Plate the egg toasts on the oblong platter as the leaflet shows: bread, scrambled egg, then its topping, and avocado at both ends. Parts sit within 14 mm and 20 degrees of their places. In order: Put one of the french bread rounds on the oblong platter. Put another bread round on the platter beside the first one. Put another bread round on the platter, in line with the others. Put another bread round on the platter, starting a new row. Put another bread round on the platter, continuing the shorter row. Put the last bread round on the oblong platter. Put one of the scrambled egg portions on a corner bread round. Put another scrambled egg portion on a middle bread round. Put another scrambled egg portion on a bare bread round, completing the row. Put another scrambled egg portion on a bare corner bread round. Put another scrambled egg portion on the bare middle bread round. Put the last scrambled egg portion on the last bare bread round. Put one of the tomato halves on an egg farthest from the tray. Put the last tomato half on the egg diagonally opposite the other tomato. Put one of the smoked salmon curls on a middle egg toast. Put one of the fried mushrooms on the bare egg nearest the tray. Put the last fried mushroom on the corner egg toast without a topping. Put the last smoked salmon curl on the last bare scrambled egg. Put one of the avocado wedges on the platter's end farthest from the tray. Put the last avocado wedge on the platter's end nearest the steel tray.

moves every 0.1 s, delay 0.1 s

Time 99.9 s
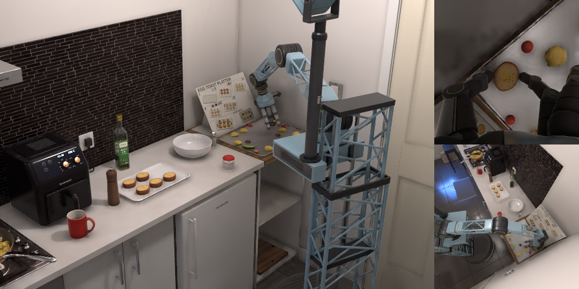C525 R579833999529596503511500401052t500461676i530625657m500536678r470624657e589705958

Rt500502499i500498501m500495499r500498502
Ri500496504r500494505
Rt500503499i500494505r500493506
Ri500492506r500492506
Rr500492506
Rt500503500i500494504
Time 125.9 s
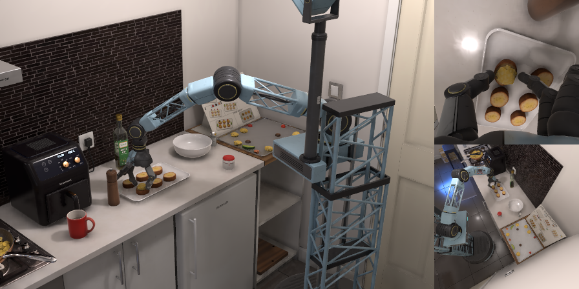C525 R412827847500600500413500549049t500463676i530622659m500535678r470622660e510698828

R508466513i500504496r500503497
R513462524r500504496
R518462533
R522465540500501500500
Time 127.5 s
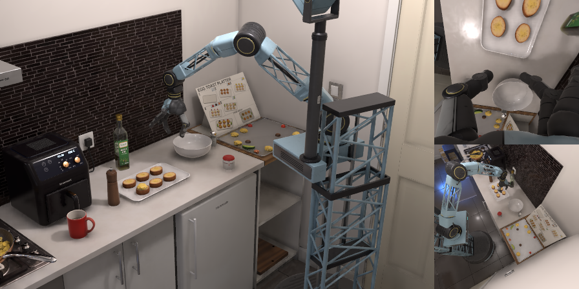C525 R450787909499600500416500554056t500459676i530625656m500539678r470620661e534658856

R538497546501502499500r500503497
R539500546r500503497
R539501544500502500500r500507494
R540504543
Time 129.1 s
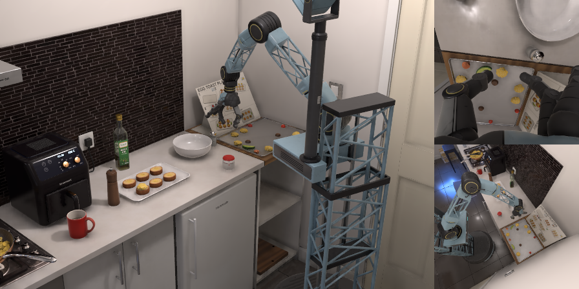C525 R518805975500600500421500562056t500459676i530625656m500539678r470625657e553656898

R523539518500501500500
R515538511e494522521
R508532506e493520515
R503525503e494515511
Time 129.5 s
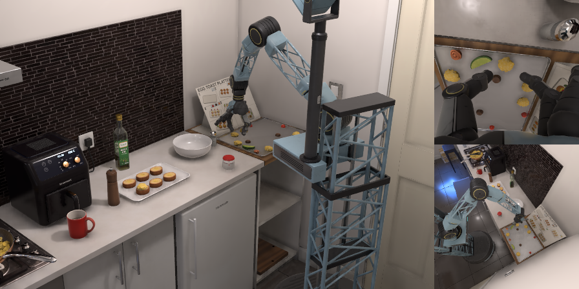C525 R529822983500600499422500563056t500459676i530625656m500539678r470625657e552667911

R502518502e497511508
R501510500e498505504
Re500502501
hold
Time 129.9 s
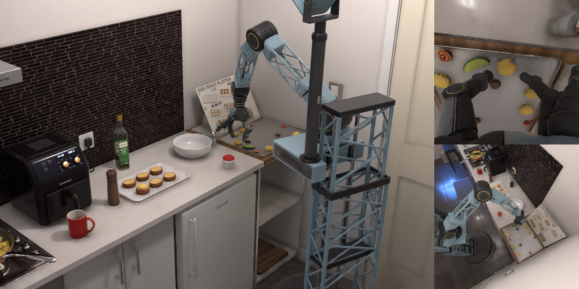C525 R530829984500600500422500563056t500459676i530625656m500539678r470625657e551670913

hold
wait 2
R500500499
R499501498
R499503497
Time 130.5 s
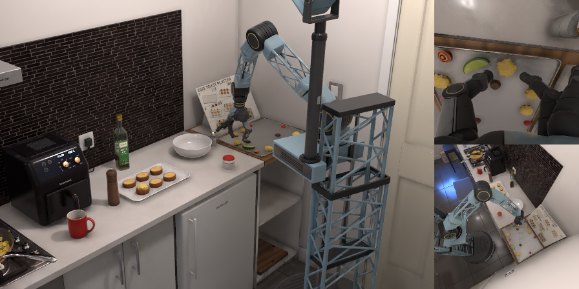C525 R529829983500600500422500563056t500459676i530625656m500539678r470625657e551670913

R499504497
R499505497
R499505499
R500506500
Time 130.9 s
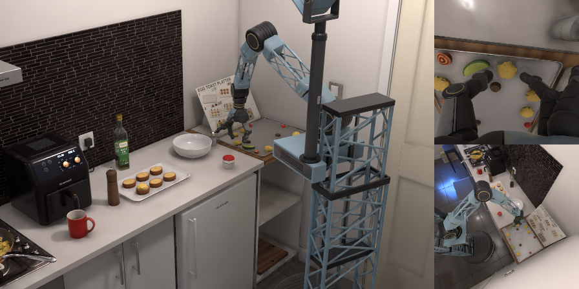C525 R529830982500600500422500563056t500459676i530625656m500539678r470625657e551670913

R500505500
R500505500
R500505500
R500506500
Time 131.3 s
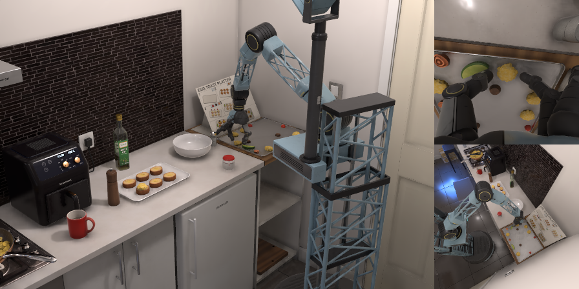C525 R529832982500600500422500563056t500459676i530625656m500539678r470625657e550672914

R500505500
hold
hold
R501500500
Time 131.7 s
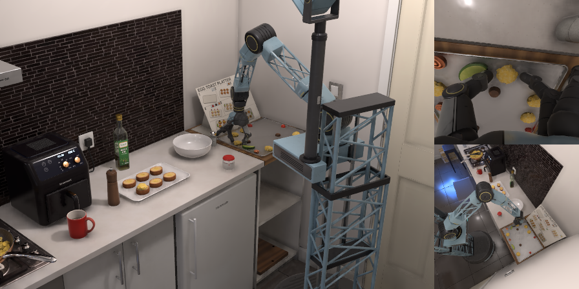C525 R529834982500600500422500563056t500459676i530625656m500539678r470625657e550673915

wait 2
Rt500504500m500496500
Rt500505500m500494500
Rt500505500
Rt500506500m500494500
Rt500506500m500494500
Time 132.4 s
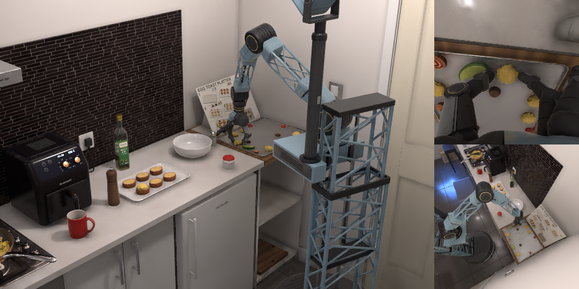C525 R529834982500600500422500563048t500463676i530625656m500534678r470625657e550673915

Rt500506500m500494500
Rt500506500m500494500
Rt500502500m500499500
Rt500503499i500497502m500495498r500499501
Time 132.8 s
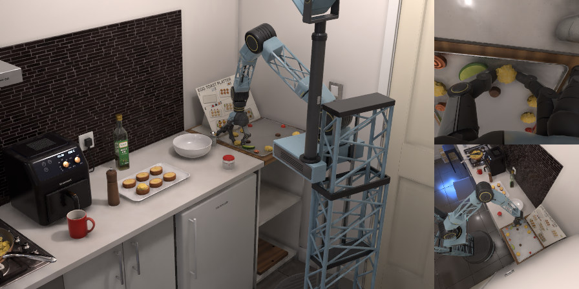C525 R529834982500600500422500563037t500468676i530625656m500529679r470625657e550673915

Ri500493506m500494498r500496503
Rt500504499i500493506m500493498r500494505
Ri500494505
Ri500493505r500493505
Ri500493505r500493505
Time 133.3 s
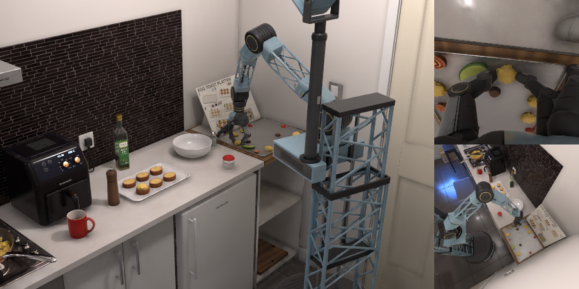C525 R529834982500600500422500563036t500469676i530618662m500528678r470620661e550673915

hold
R500496500r500495503
R500489500
R500479499
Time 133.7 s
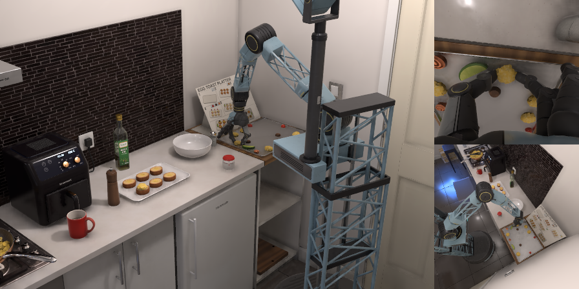C525 R529834982500600500422500563036t500469676i530612667m500528678r470613666e550673915

R500468499
R498459497
R496452494
R492450487
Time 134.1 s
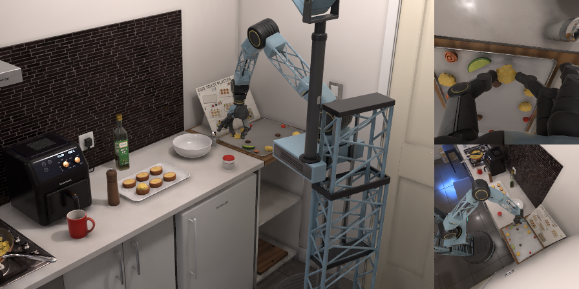C525 R529822982499600500422499563036t500469676i530611667m500528678r470610667e553665910

R485454478
R477466467e496479463
R471481459
R467493455
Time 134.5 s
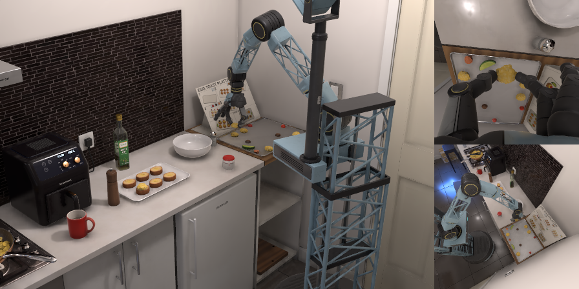C525 R523803973499600500422499563036t500469676i530611667m500528678r470610667e555653896

R466499454
R466502454
R465504454
R464504455
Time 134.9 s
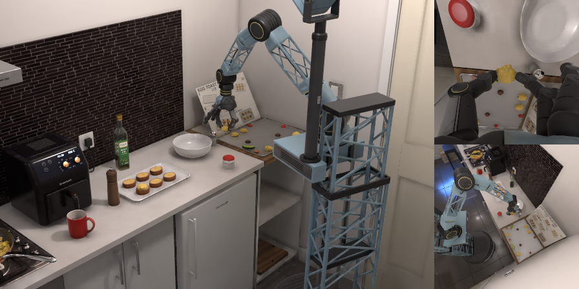C525 R509802954500600500422499563036t500469676i530611667m500528678r470610667e551650884

R464503456e485503472
R464502456e485504471
R463501456e486504472
R462500457e487504474
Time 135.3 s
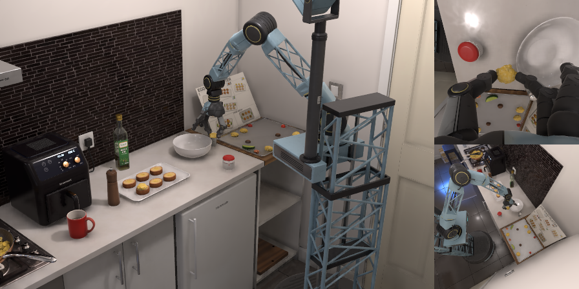C525 R494803936500600500422500563036t500469676i530611667m500528678r470610667e545651872

R461499458e487506475
R461501458e487508475
R462504458e486510476
R463509458e484513478
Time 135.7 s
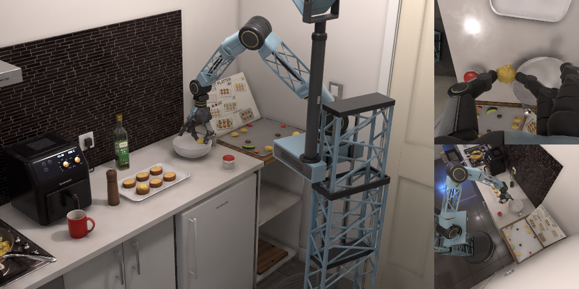C525 R478804918500600500422500563036t500469676i530611667m500528678r470610667e539654861

R464515459e482516479
R465519460e480520480
R464519460e480521480
R463517460e481522480
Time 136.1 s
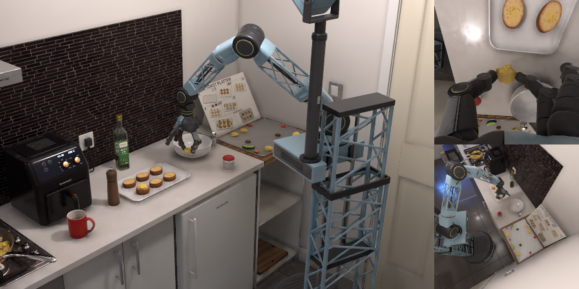C525 R463809901501600500422500563036t500469676i530611667m500528678r470610667e531661852

R463514460e483522479
R462512460e484522479
R461510459e485522479
R463510461499500501500e485523480
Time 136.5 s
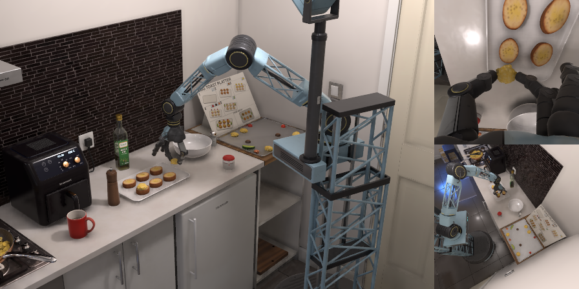C525 R447816885501600500422500563036t500469676i530611667m500528678r470610667e524670843

R466510464
R470510470
R475511476
R482512482
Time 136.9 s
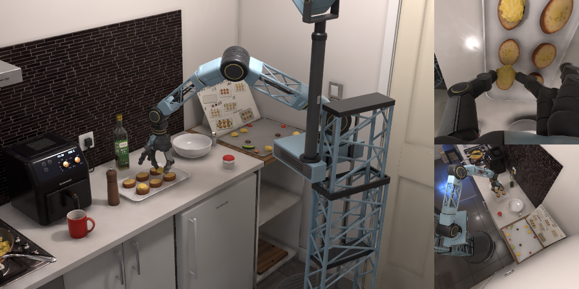C525 R432820870501600500423501563036t500469676i530611667m500528678r470610667e517680835

R490512489
R495509494
R499505498
hold
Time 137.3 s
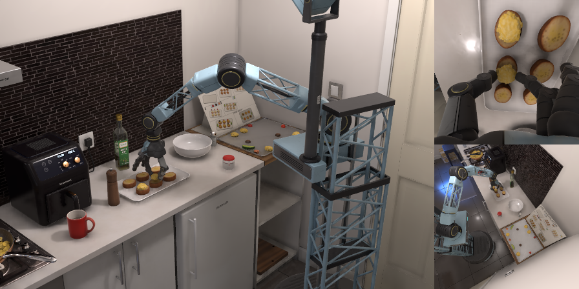C525 R427825864501600500423501563036t500469676i530611667m500528678r470610667e514687833

hold
hold
hold
R500500500
R500502500
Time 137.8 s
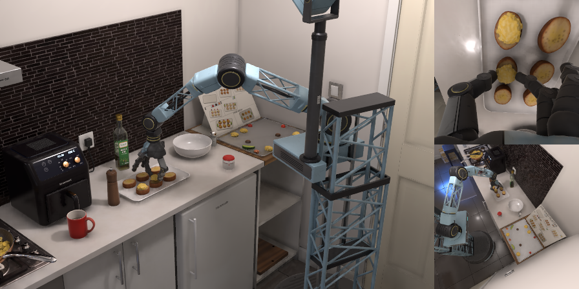C525 R427825864500600500422500563036t500469676i530611667m500528678r470610667e514687833

R500503501
R500504501
R500504500
R500504500
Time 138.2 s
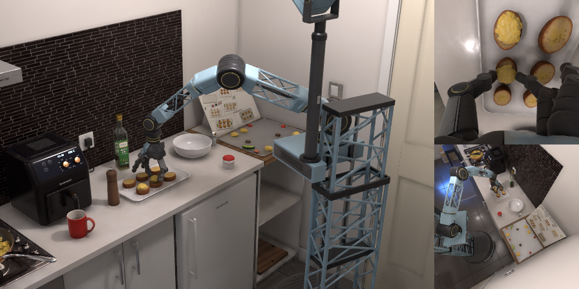C525 R427827864500600500422500563036t500469676i530611667m500528678r470610667e514687833

R500503500
R500503500
R500502500
hold
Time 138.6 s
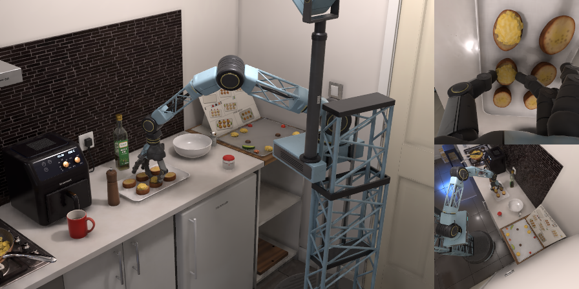C525 R426828864500600500422500563036t500469676i530611667m500528678r470610667e513688833

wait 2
Rt500502499m500497499
R501500500500499500500t500501500m500499500
Rt500499500m500501500
Rt500499500
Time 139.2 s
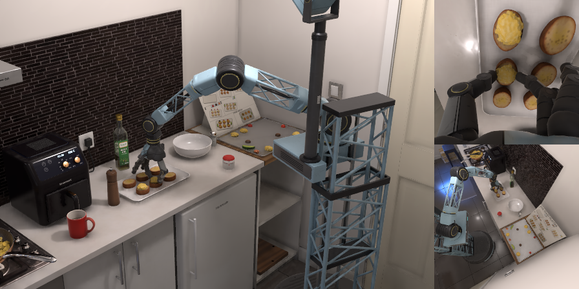C525 R427828864500600500422500563037t500468676i530611667m500529678r470610667e513689834

Rt500498500m500501500
Rm500501500
Rt500495500m500505500
Ri500506496m500506500r500507495
Ri500510493m500504500r500510493
R500499500t500500499i500510492m500501500r500511492
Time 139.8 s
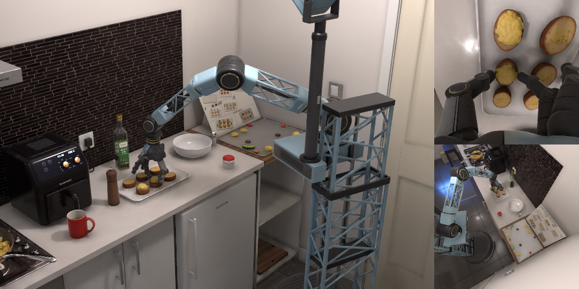C525 R427828864500600500422500562047t500464676i530614665m500534678r470613665e513689834

R500493501t500498500i500507494m500502500
R502484502t500496500i500503497m500504500r500505496
R508474506500501500500i500503497
R515468511500502500500i500503497r500503498
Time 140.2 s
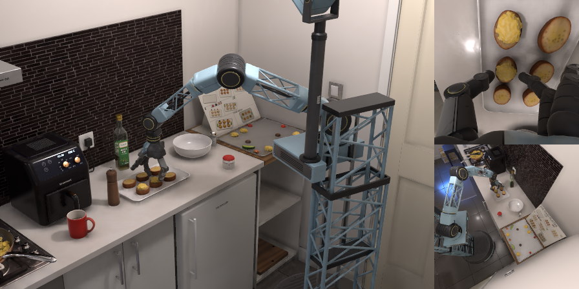C525 R427824865500600500422500563052t500462676i530619662m500537678r470623659e514687834

R527469519500503500500
R537474526500504500500i500503497e521466505
R544480530500507499500i500503497
R546484532500509499500
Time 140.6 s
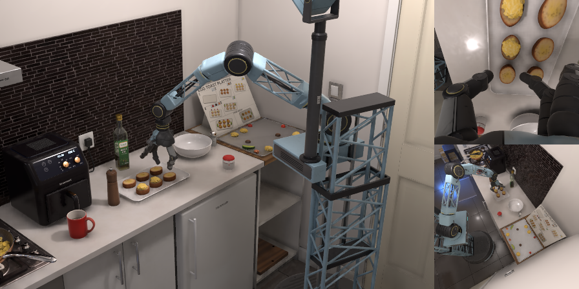C525 R439812873499600500425499566055t500460676i530617664m500538678r470625657e522673836

R546487533500511499500
R547489534500512499500
R548490534500513499500i500506495
R547492534500513499500e517480510
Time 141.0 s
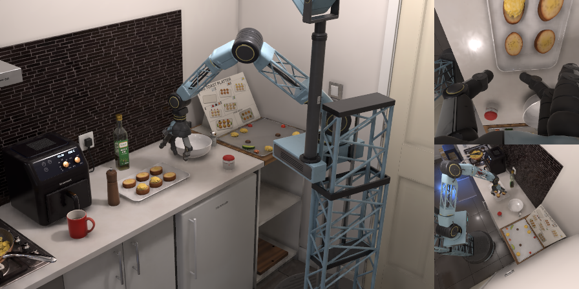C525 R458807887499600500437500578055t500460676i530615665m500538678r470625657e531661840

R547493534500513499500e516483510
R548494534500513499500i500505496e516484512
R548496533500514499500i500505496e515485513
R548497534500514499500i500505496e514487514
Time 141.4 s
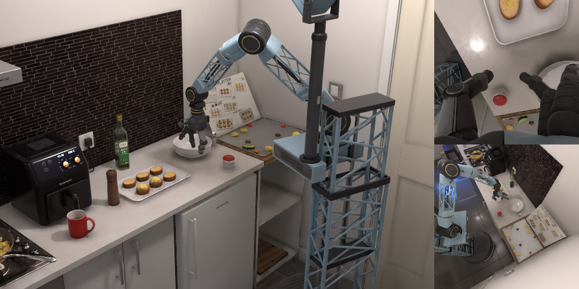C525 R478804900500600500453500588055t500460676i530619662m500538678r470625657e538653846

R548498534500513500500i500505496e513489516
R548499534500513500500e513490517
R548500534500513499500
R548502534500513499500
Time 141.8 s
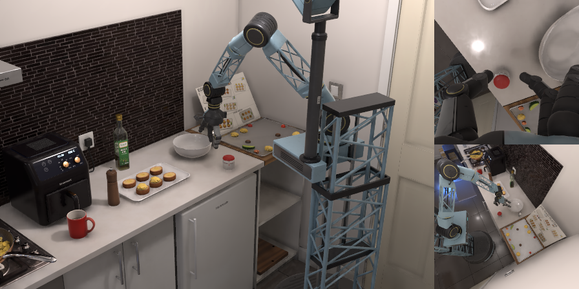C525 R498804914499600500471500596055t500460676i530623658m500538678r470625657e544648853

R547503534500514499500i500502498
R548504533500514499500
R548506534500513500500
R548508534501513500500e505501525
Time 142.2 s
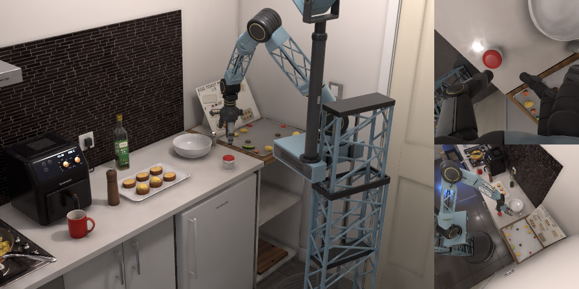C525 R518805928500600500491500600055t500460676i530623659m500538678r470625657e549645862

R548510534500513499500i500503497e503504525
R546512532500513499500e503506528
R546515532500513500500e504507532
R547516533501514500500e505508534
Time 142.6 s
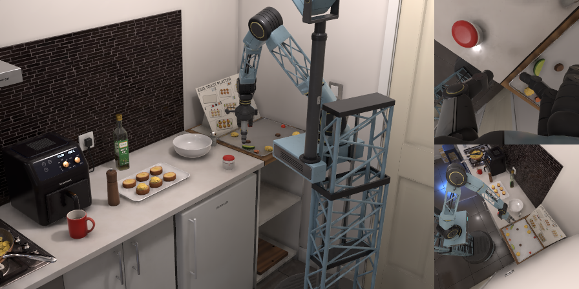C525 R537810942500600499510501600055t500460676i530623659m500538678r470625657e551646874

R546517532501512500500e506510537
R545519531500511500500
R542520529500509500500
R538521527501507499500
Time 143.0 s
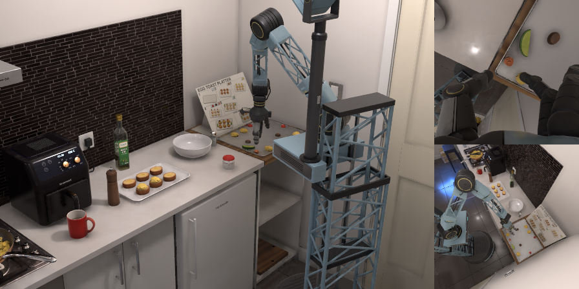C525 R556817955500600499527501596055t500460676i530622659m500538678r470625657e554650890

R530520522501504499500
R523519516500503500500
R515517510
R509514506
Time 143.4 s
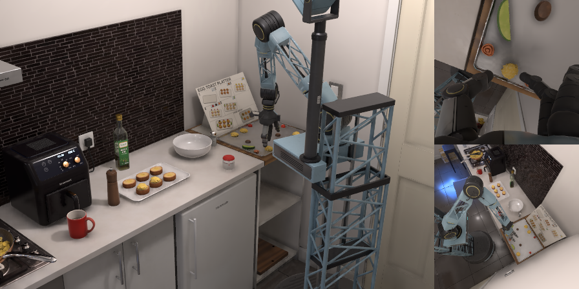C525 R568826963500600499533501594055t500460676i530622659m500538678r470625657e557656904

R503508502
hold
hold
hold
